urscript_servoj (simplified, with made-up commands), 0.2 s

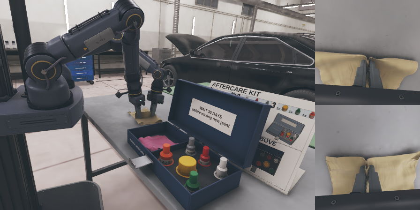R joints -6 60 15 106 -78 34 78, 453 -47 21, 17 2 -98, -12 99 0, 4. L joints -10 79 21 59 -39 65 -130, 534 -37 20, -17 -3 -98, 12 -99 0, 5. Torso joints 570. Base. Camera 180 -953 403, 37 87 -32, 93 -37 4
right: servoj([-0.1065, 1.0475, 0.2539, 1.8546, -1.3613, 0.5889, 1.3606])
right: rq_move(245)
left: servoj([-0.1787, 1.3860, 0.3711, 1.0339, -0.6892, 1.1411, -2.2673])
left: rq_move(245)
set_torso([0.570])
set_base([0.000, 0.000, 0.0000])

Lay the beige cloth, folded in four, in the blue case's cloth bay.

right: servoj([-0.0816, 0.9642, 0.3023, 1.8869, -1.2823, 0.6293, 1.2553])
right: rq_move(255)
left: servoj([-0.1941, 1.3313, 0.3823, 1.0491, -0.6654, 1.1802, -2.2370])
left: rq_move(255)
set_base([0.000, 0.000, 0.0001])
